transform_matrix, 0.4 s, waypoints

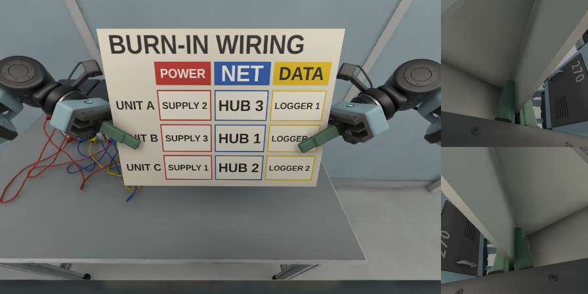R 418 -170 271, -26 84 -47, 87 -1 -50, 3. L 424 176 276, -27 -84 -46, -87 1 50, 3. Base. Head 0 48. Camera 164 0 547, 67 0 -74, 0 -100 0
right matrix: 0.423 0.867 -0.264 0.418 0.543 -0.009 0.840 -0.170 0.725 -0.499 -0.474 0.271; gripper: 0.003
left matrix: 0.417 -0.868 -0.271 0.424 -0.538 0.006 -0.843 0.176 0.733 0.497 -0.464 0.276; gripper: 0.003
base: 0.000 0.000 0.000
head: 0.001 0.837

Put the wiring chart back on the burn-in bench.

right matrix: 0.442 0.854 -0.276 0.341 0.534 -0.003 0.846 -0.171 0.721 -0.521 -0.457 0.150; gripper: 0.000
left matrix: 0.431 -0.857 -0.283 0.349 -0.537 0.009 -0.843 0.178 0.725 0.516 -0.457 0.153; gripper: 0.001
